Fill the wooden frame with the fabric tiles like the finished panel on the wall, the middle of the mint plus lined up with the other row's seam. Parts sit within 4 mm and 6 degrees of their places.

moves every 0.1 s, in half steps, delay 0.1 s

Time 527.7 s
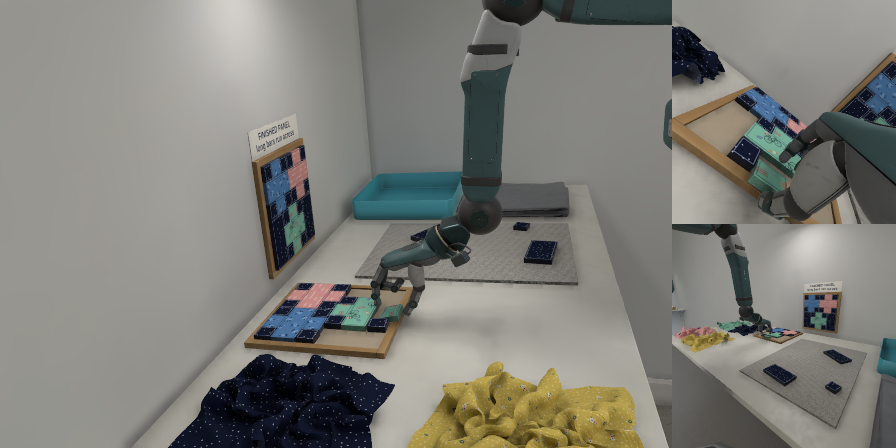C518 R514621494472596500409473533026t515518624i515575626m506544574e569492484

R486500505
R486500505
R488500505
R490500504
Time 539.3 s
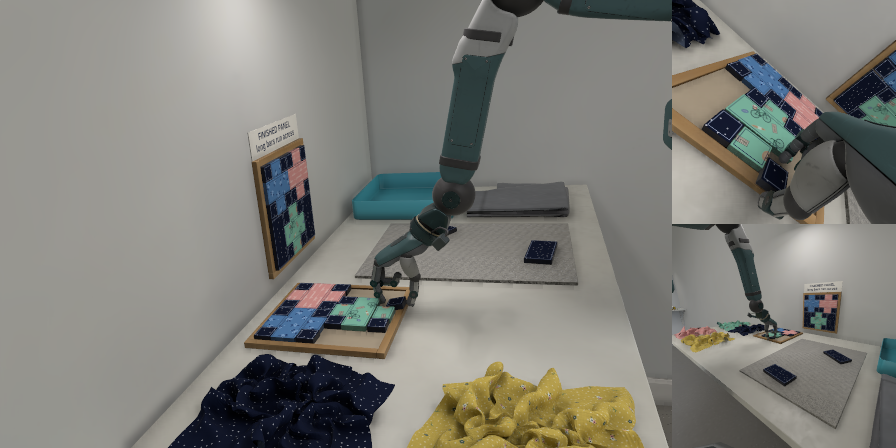C518 R517623503494600499407495536026t515518625i515575625m506544574e572488489

R507492499509500529500
R507492499509500529500
R504494499508500525500
R496496501505500514500
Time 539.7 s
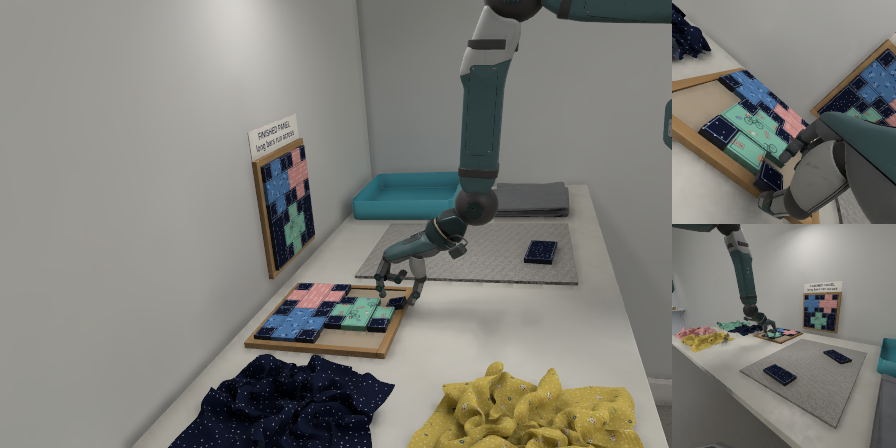C518 R517621503475597505410475535026t515518625i515575625m506544574e571491489

R490498504
R486500505
R486500505
R487500503
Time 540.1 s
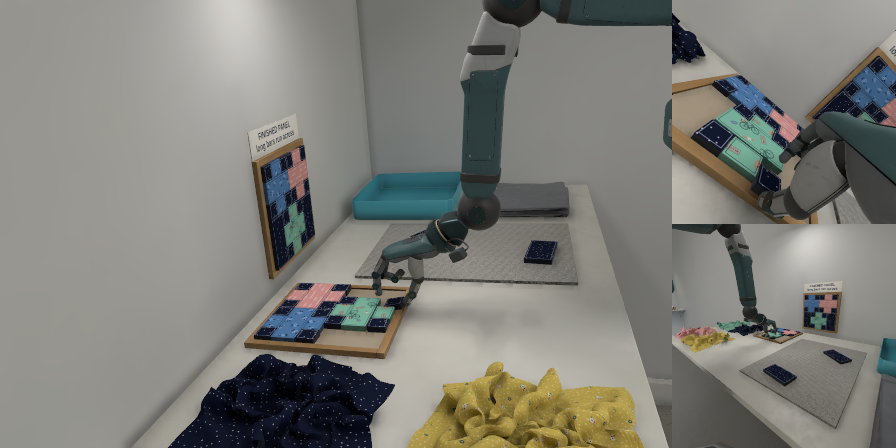C518 R514621504473596506410473534026t515518625i515575625m506544574e571492490

R490500504
R490500504
R490500504
R497500503
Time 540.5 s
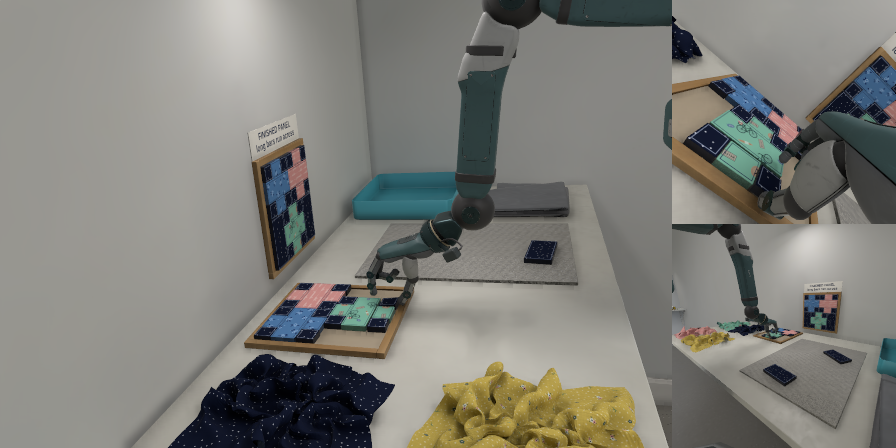C518 R512621505473596506410473534026t515518625i515575625m506544574e571492490

R504498499
hold
hold
hold
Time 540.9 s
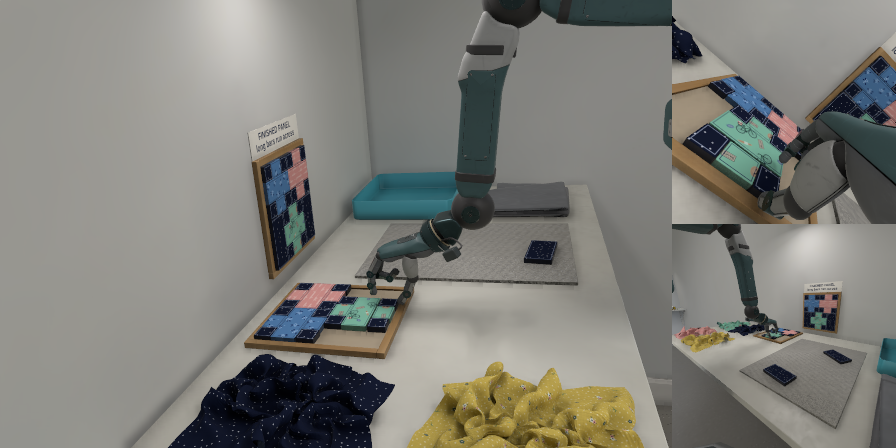C518 R513621505473596506410473534026t515518625i515575625m506544574e571492490

R504492499
R510482499
R518474505502500499500
R532470515505502496500t500495500i500506500
R551466527505504493500t500487500i500514500
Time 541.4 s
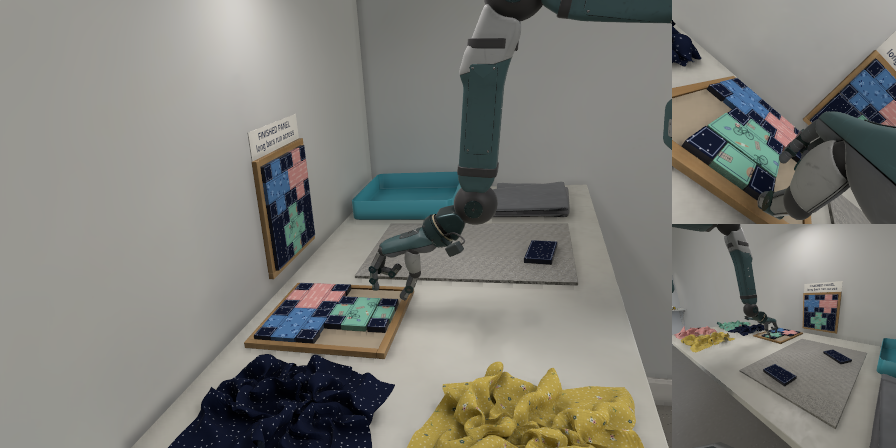C518 R516617505474596507410473534026t515518625i515575625m506544574e573487490

R568464538506504489500
R583464546508506488500
R592470550509506486500
R596480551509506486500
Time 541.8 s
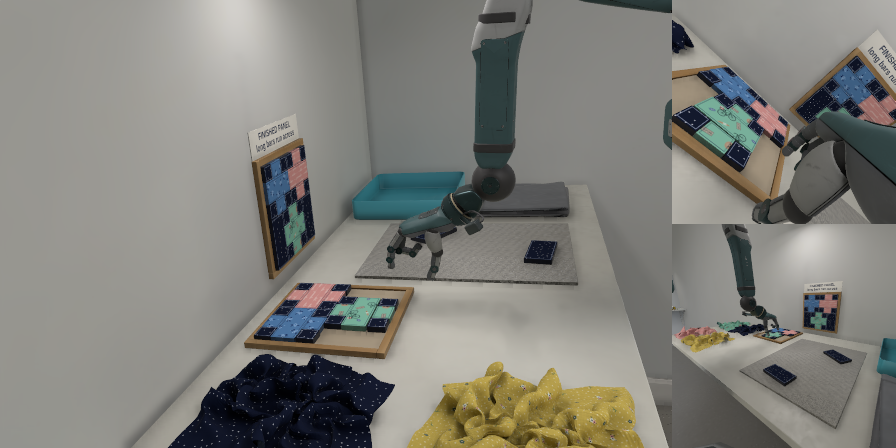C518 R531610513481597512410478536045t515506625i515588625m506544574e579476496

R596490554509508486500
R597500556509508486500
R598508557509508486500
R599514554508508485500
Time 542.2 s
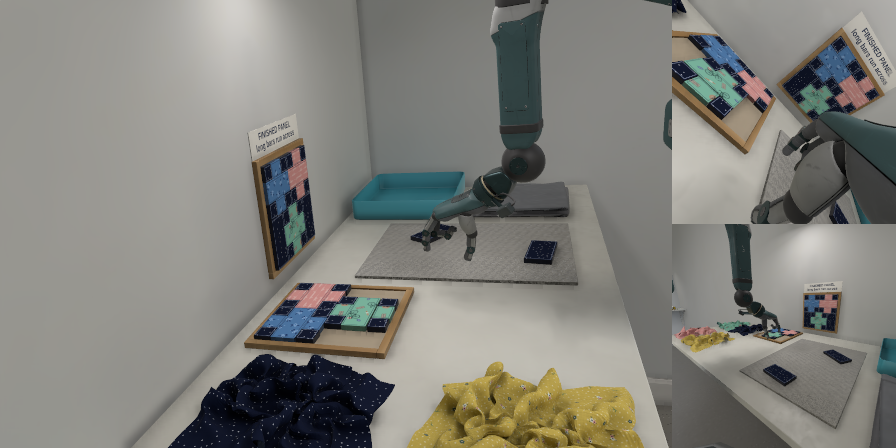C518 R551608524491598520410483540046t515505625i515589625m506544574e587473506

R599520554508510485500
R597522556509510486500
R597524556509510486500
R599524554510510484500
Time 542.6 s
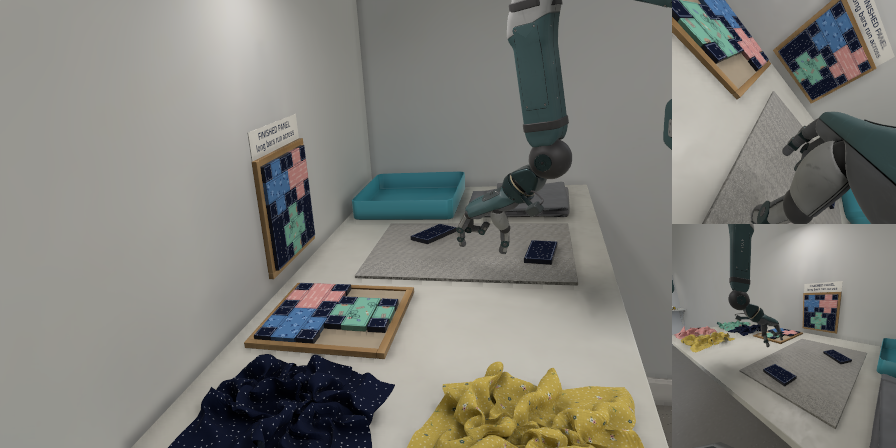C518 R571612535502597526411489545046t515505625i515589625m506544574e594476517

R597522556508510485500
R596520554508512485500
R590516551507510486500
R575512543505508488500
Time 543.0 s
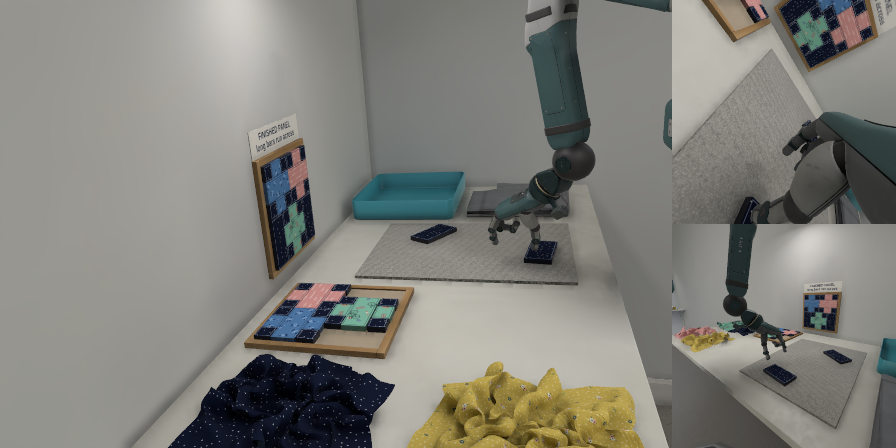C518 R590617546514594531414496551046t515505625i515589625m506544574e605480528

R562510534505508490500
R545506524505506493500
R531504518
hold
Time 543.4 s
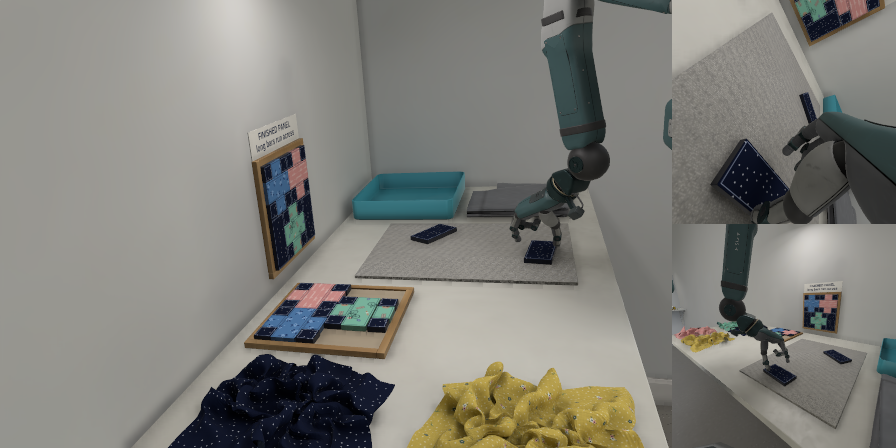C518 R602618552521592533417499555046t515505625i515589625m506544574e611481533

R505500503
R501500502500500500500
hold
hold
R502506499
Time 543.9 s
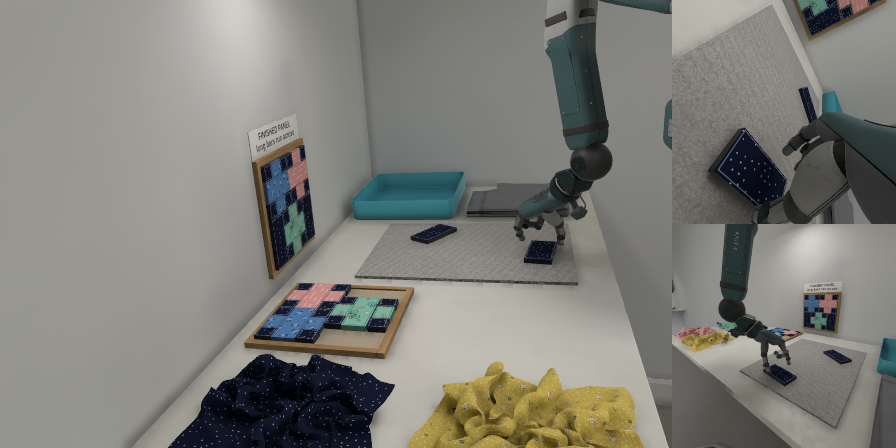C518 R603619553522592533417500556046t515505625i515589625m506544574e612481533

R502514499
R500522500
R500526500
R500522500
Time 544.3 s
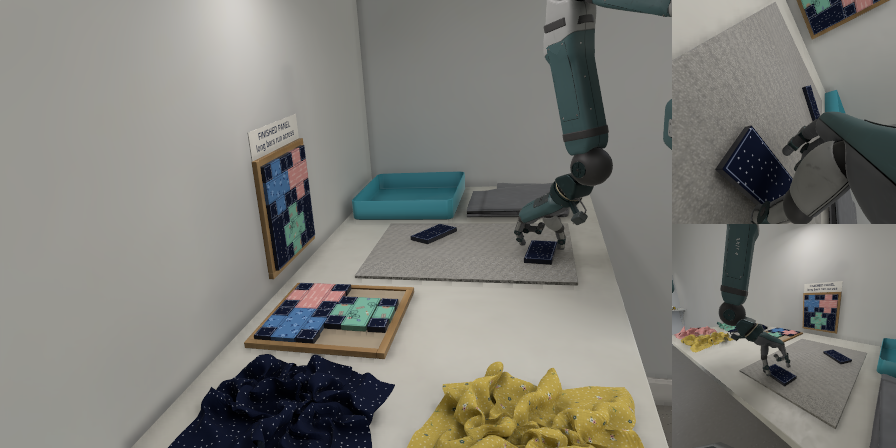C518 R603623553522592533417500556046t515505625i515589625m506544574e611486535

R500514500
R500506500
hold
hold
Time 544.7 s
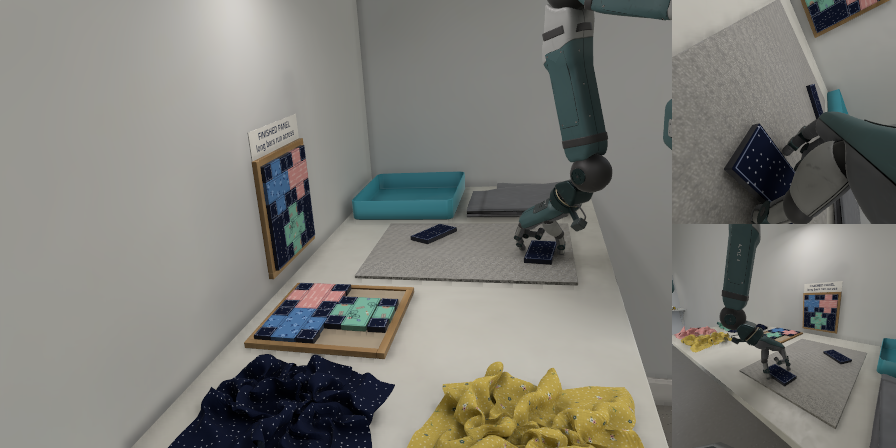C518 R603625553522592533417500556046t515505625i515589625m506544574e611488535

Rt500504500i500495500
hold
Ri500495500
Rt500503500i500495500
Rt500503500i500495500
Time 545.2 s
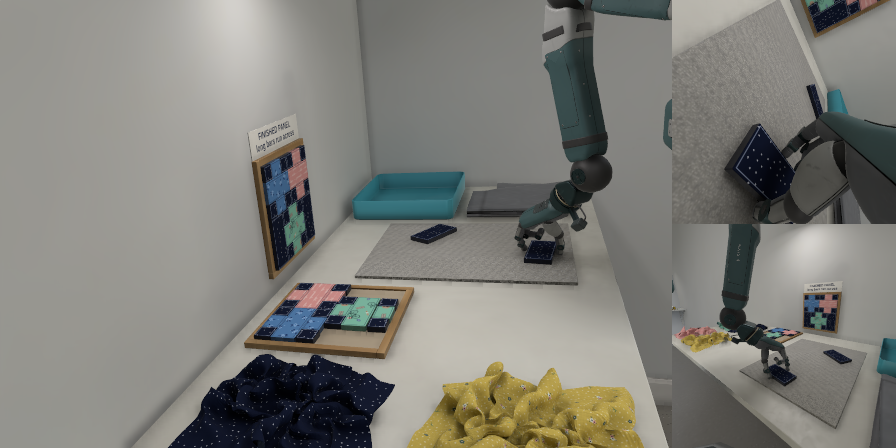C518 R603625553522592533417500556040t515509625i515583625m506544574e611488535

Ri500495500
Rt501500500i500498500
Rt500503500i500496500m500500498
Rm500500497
R500500500502498499500t500505500i500496500m500500497
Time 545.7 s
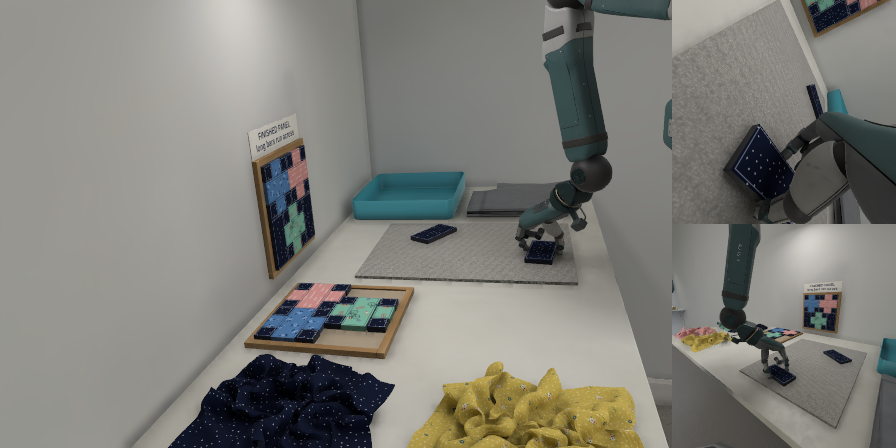C518 R603625553522592533417500556038t515509625i515580626m506544572e611488535

R500500500503494497500i500496500m500500497
R500502497508490493500m500500497
R500502497512486492500m500500497
R500502497516482491500
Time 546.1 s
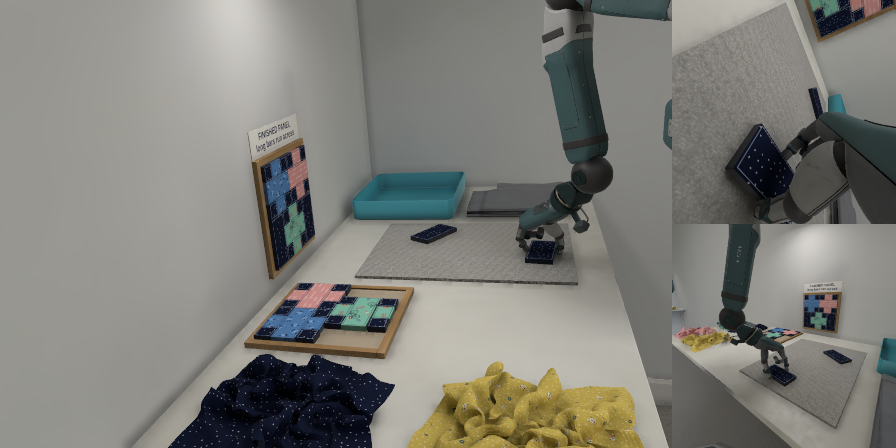C518 R603625553523589539414500550037t515510625i515580626m506544568e610489535

R499502496520480490500
R500502494523478490500
R500502494525480489500
R502504496523482490500
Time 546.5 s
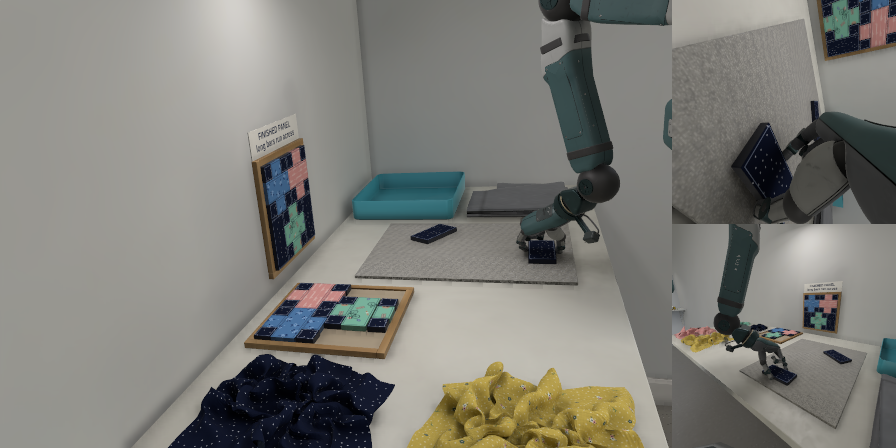C518 R603625553522580556407500537037t515510625i515580626m506544567e608495536

R502504496523484493500
R500502497520486493500
R500502497516490494500
R500502497511494498500
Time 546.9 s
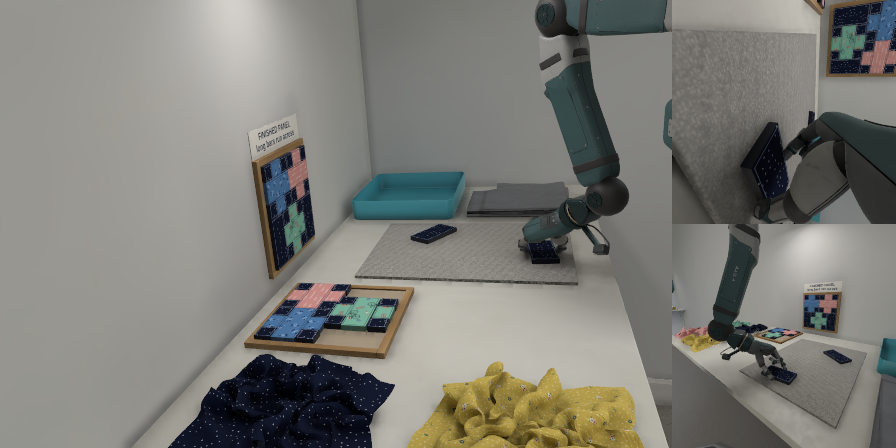C518 R603625553520570569404501528037t515510625i515580626m506544567e607501536

R500502497507496499500t500503500
Rt500501500i500499500
Rt500499500i500501500
Rt500497500i500503500
Rt500495500i500505500
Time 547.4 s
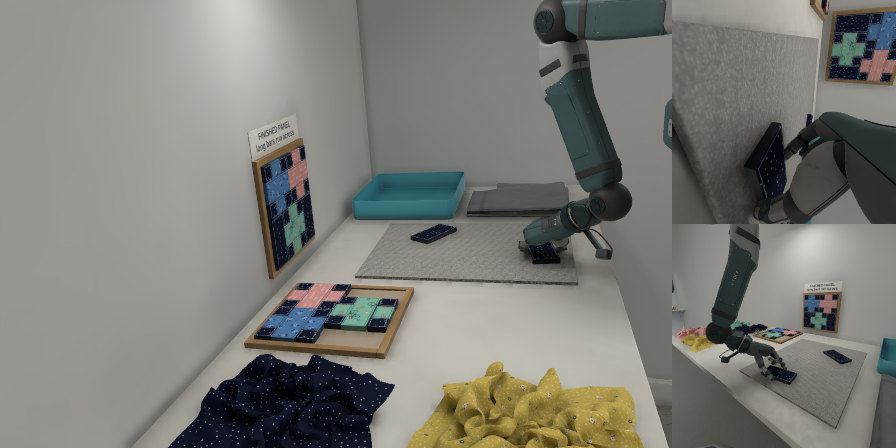C518 R603625552519568571403500526039t515508625i515582626m506544567e607503536

Rt500495500i500507500m500500503
Rt500498500m500499505
Rm500500505
Rm500500504
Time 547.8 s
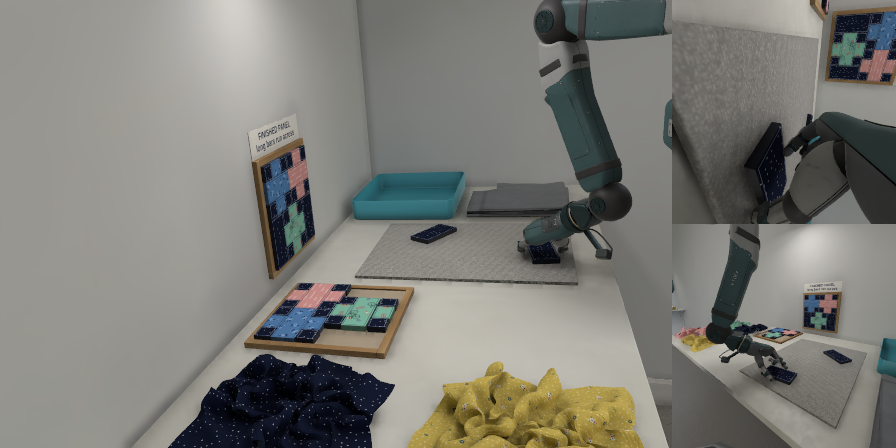C518 R603625552519568571403500526046t515505625i515588626m506543572e607503536

hold
hold
R504492499
R507482499
R503468503500502500500
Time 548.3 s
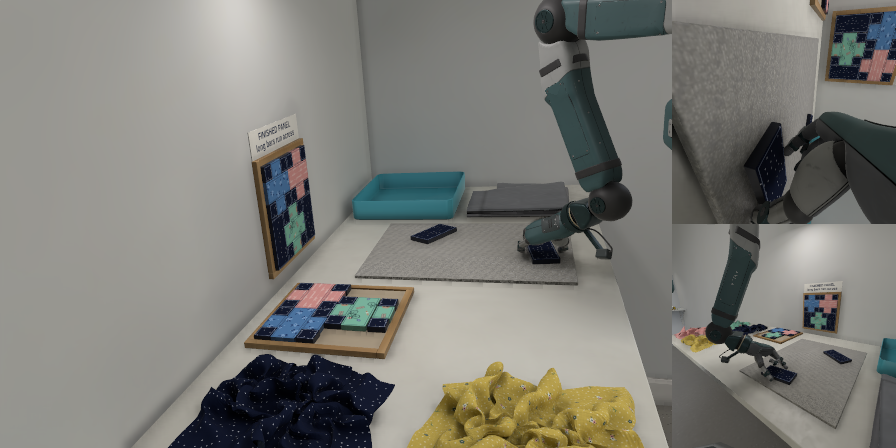C518 R604624552519568571403500526046t515505625i515589626m506544574e607501536

R491460511497502503500
R467466532490504504500t501504500i501496500m500500499
R444480555481506506500t500501500i500499500m499500500
R429488571476508506500t500507500i500494500m500500498
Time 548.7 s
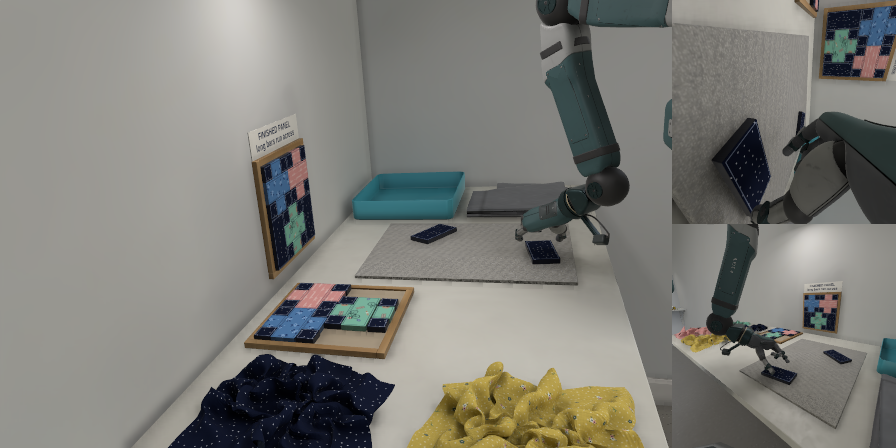C518 R600617557519571567404500528043t515507625i515587626m506544574e607490534

R421492577473510508500t500498500i500502500m500500501
R419494577474514510500
R419496577472516511500
R417496578472518511500
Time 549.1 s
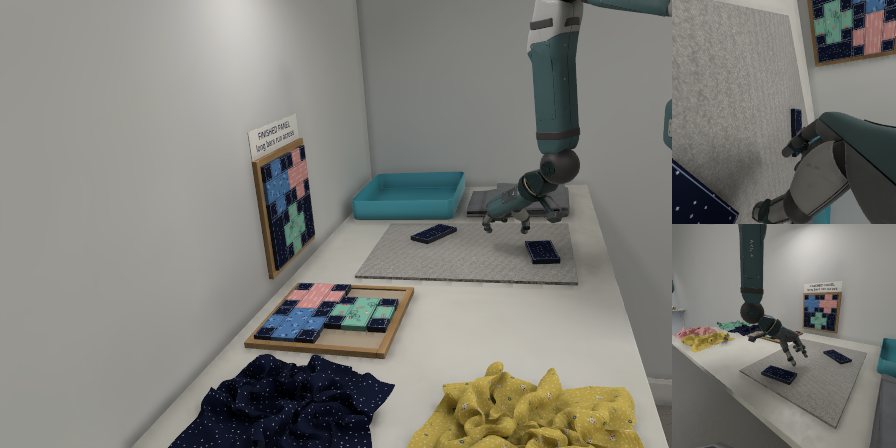C518 R584617572520583551407500536044t515506625i515588626m506544574e606483530

R417498578474520513500
R419500574475522514500
R420500573477524513500
R425502569478524514500
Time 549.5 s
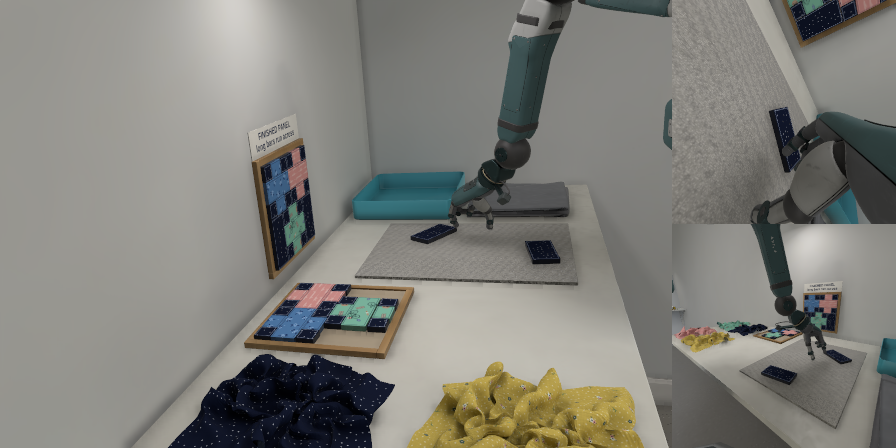C518 R567617588518593532413500550045t515505625i515588626m506544574e604487531

R434504564481524514500
R444506552486520512500
R458506540489516509500
R470504526492512507500
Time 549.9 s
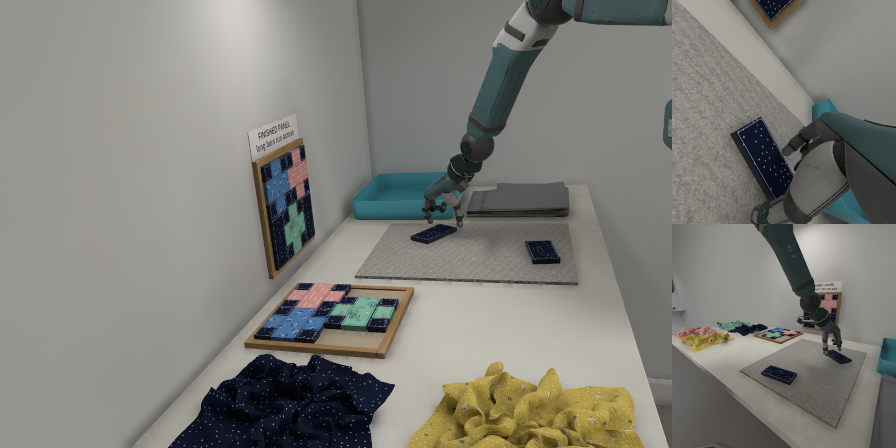C518 R554618600514598517422501563045t515505625i515588626m506544574e602496532

R480502517497508505500
R491500508
hold
R500500500500500500500
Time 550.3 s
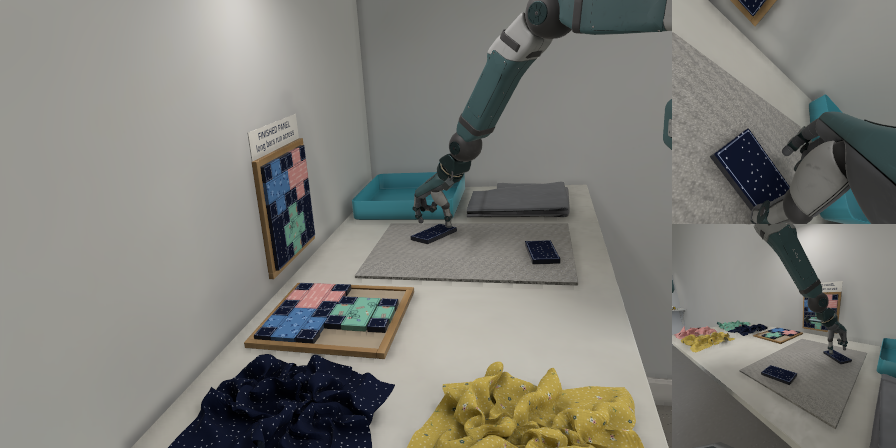C518 R551618603512598513425500567045t515505625i515588626m506544574e602499532

hold
hold
R497506497
R496514495
R496522495
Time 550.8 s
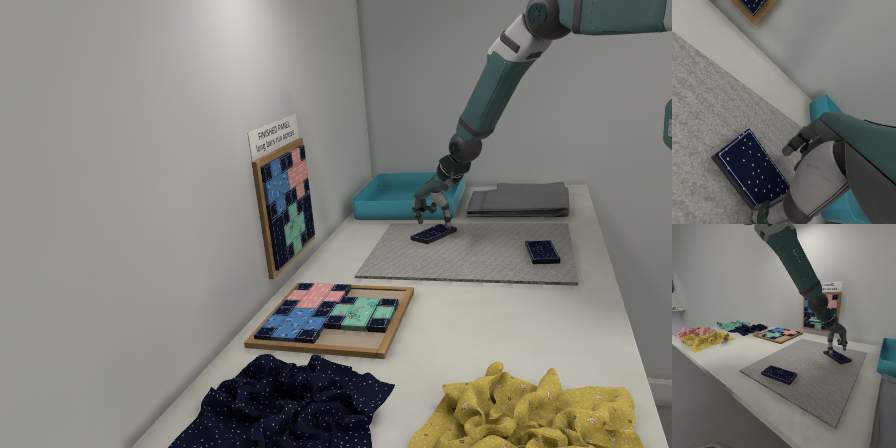C518 R551620602512598513425500567045t515505625i515588626m506544574e601500532

R497526497
R500522497500500500500
R499514498
R500508500
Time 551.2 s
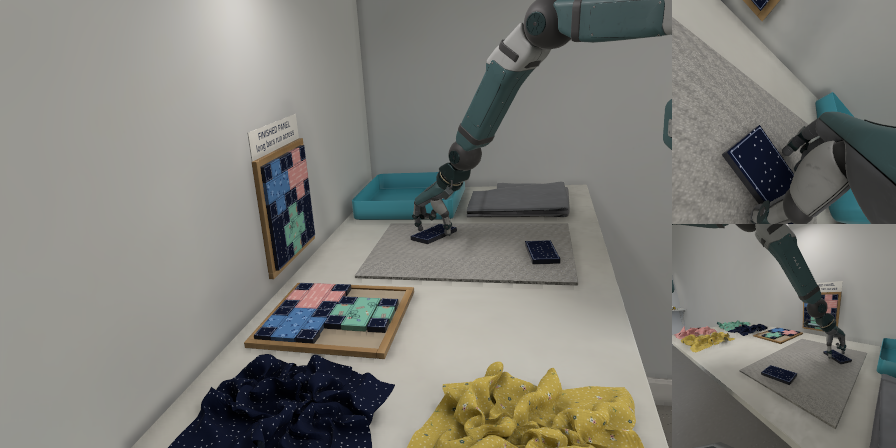C518 R550624602512598513425500567045t515505625i515588626m506544574e601504532

hold
hold
Rt500503500i500496500
hold
hold
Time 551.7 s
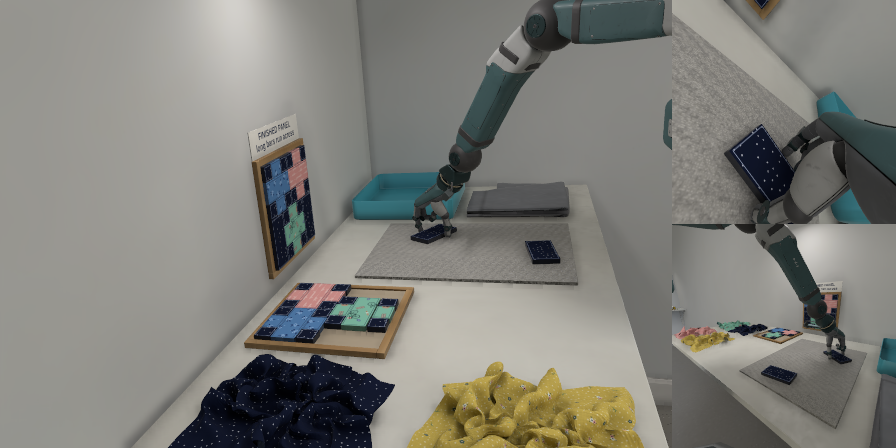C518 R550625602512598513425500567042t515507625i515585626m506544574e601505532

Rt500503500i500496500
Ri500496500
Rt500503500i500496500
Rt500503500i500496500
Rt500500499i500499500
Rt500503500i500496500m500500498
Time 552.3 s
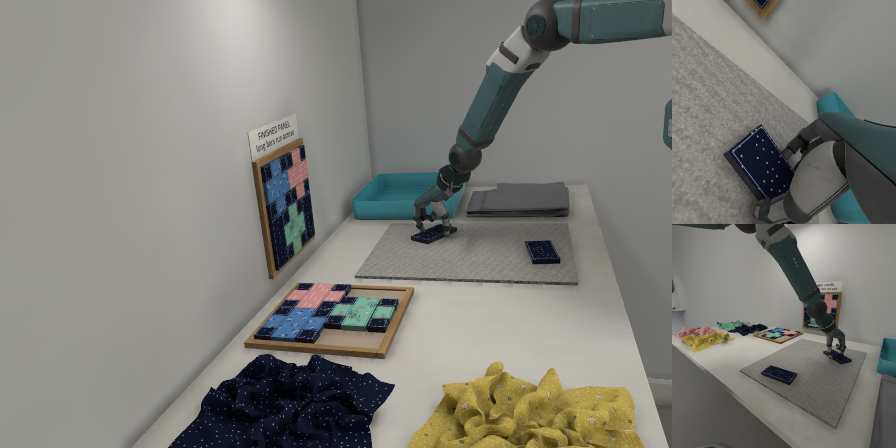C518 R550625602512598513425500567037t515510625i515581626m506544574e601505532

Rm500500497
Rt500505500i500495499m500500497
R500500500498504501500t500506500m500500497
R500500500495508504500m500500497
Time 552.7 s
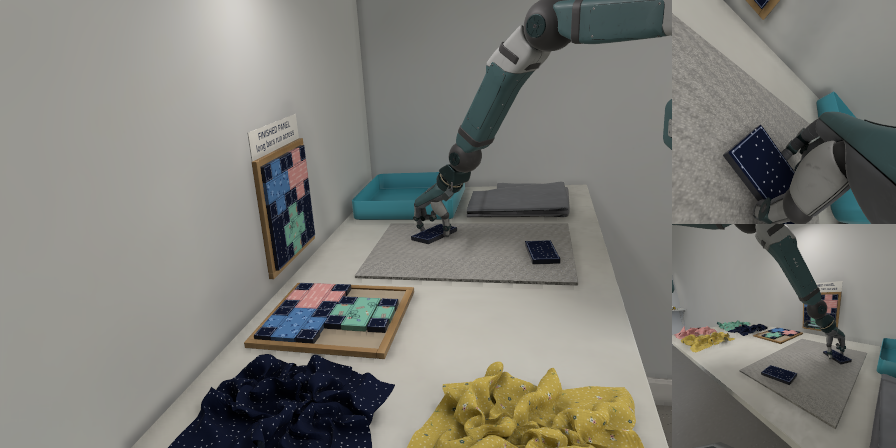C518 R550625602512598513425500567037t515510625i515580625m506544571e601505532

R501500502492512507500m500500497
R501498502492518509500t501505500i501495500
R503498503489524512500
R503500503486528515500
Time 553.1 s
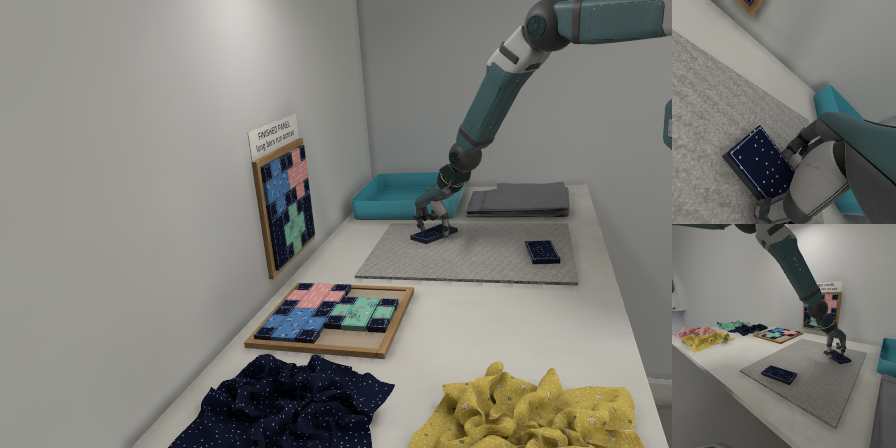C518 R550625602507600507433500574037t515510625i515580625m506544568e601505533

R504500502486530518500
R504500502487532519500
R504500502489532521500
R504500502490530519500
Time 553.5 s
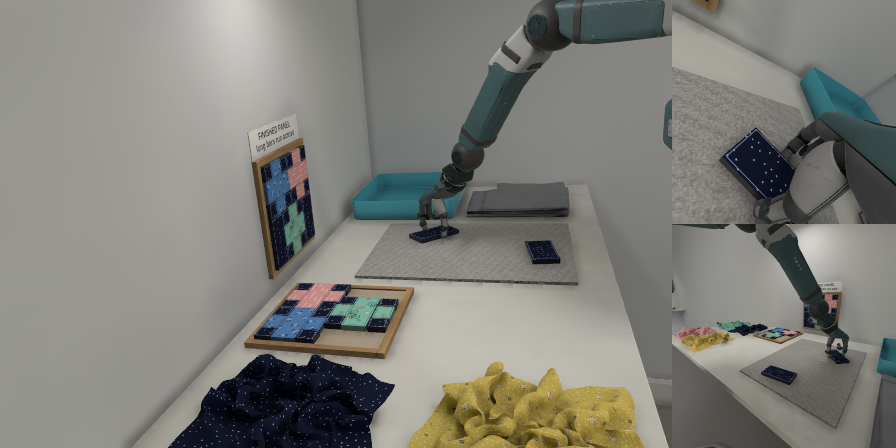C518 R551625602495600497451500587037t515510625i515580625m506544568e602505534

R504500502492530521500
R504500502492530521500
R504502499493530522500
R504500499494530524500
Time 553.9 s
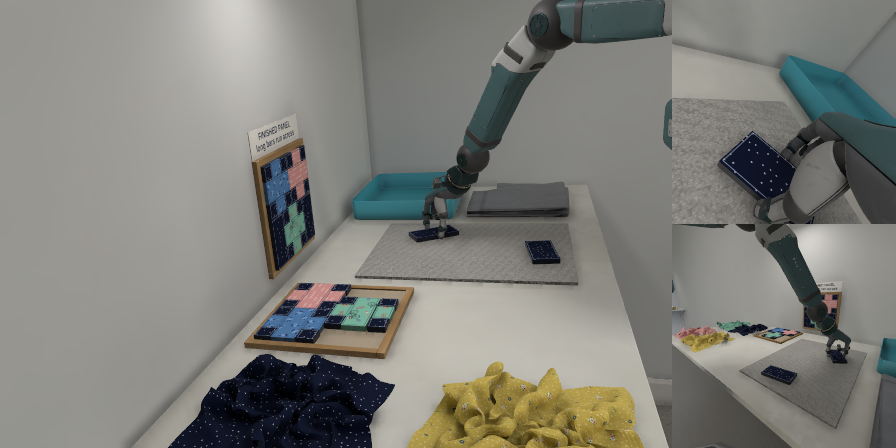C518 R551625602479598493471500596037t515510625i515580625m506544568e603504534

R506500500496528525500
R507502499496528525500
R506504498497526527500
R506502498500526527500
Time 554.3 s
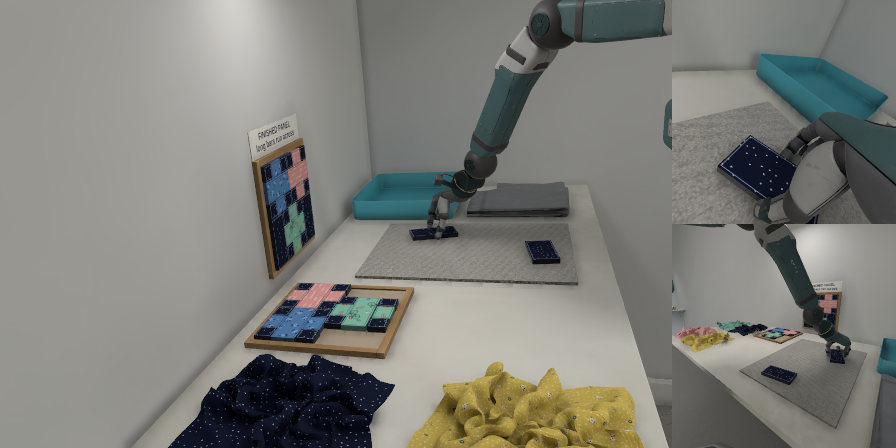C518 R551625602461592496491500600037t515510625i515580625m506544568e604504535

R506502498501524528500
R503504497501524528500
R505506496501522531500
R505504496504520531500
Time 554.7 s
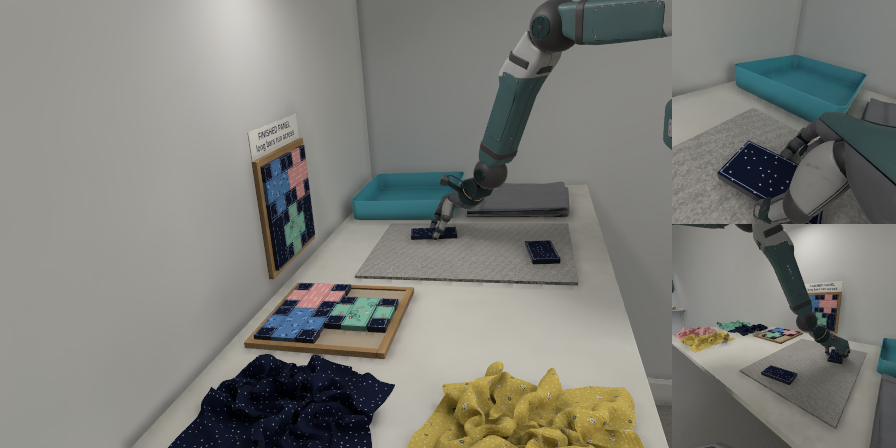C518 R551625602443582505509500600037t515510625i515580625m506544568e604507535

R505504496505518530500
R503504497505516530500
R503504497505512527500
R502502499506510522500
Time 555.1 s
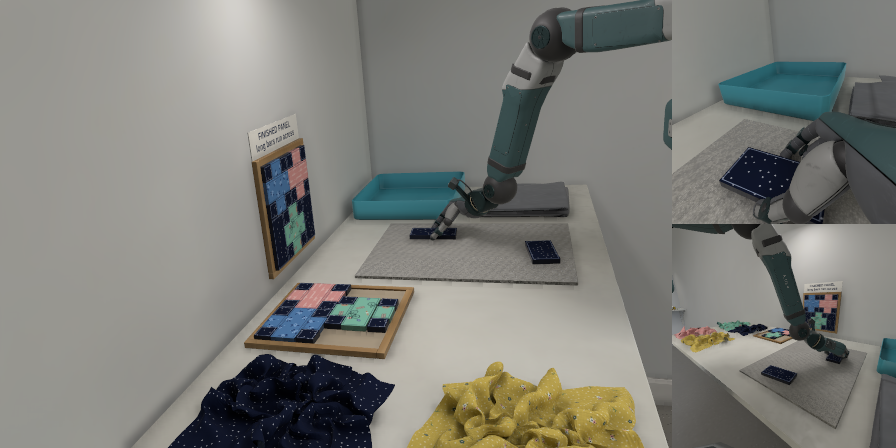C518 R551625602428567516521500598037t515510625i515580625m506544568e604512535

R502502499505506514500
R500502500502504509500t501504500i500497500m500500499
R500502500501502504500t500501500i500499500m500500499
Rt500499500i500501500m500500501
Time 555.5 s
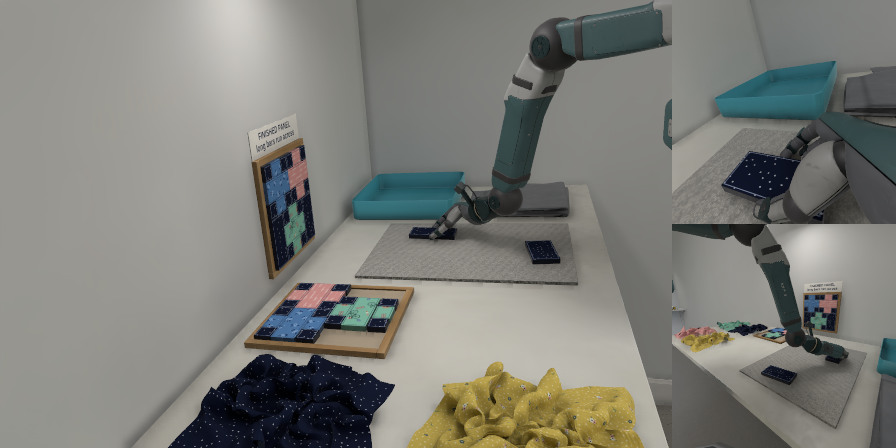C518 R551625602422560520525500597037t516510625i515580625m506544568e604515535

Rt500497500i500503500m500500501
Rt500495500i500505500
Rt500494500i500507500m500500503
Rt500498500m500500504
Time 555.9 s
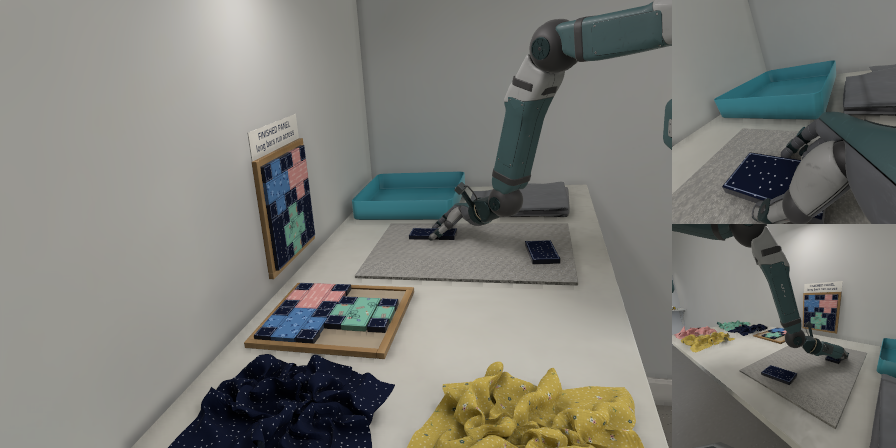C518 R551625602422559520525500597043t515506625i515584625m506544568e604515535

Rm500500504
Rm500500503
hold
hold
R504490499m500500501
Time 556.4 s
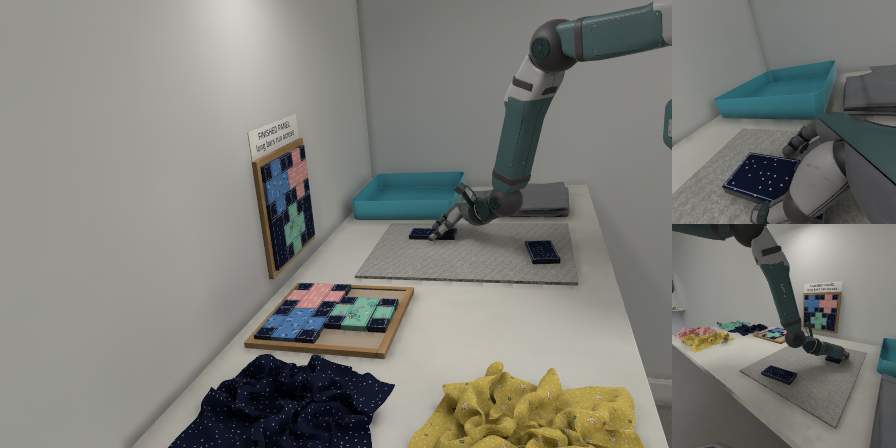C518 R551625602422559520525500597046t515505625i515588625m506544574e604515535

R507482496
R504474499499498496500
R500474500497496487500
R497476503494490478500
